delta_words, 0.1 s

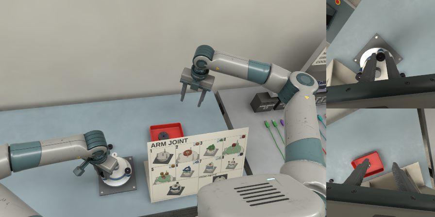R 202 851 675, 0 100 0, 94 0 -33, 68. L -154 969 367, 0 100 0, -89 0 46, 24. Base. Camera 1079, 7 80 59, 100 -9 0

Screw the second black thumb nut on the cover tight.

R right 0 L right 0 ccw 4 open 13 B500500500
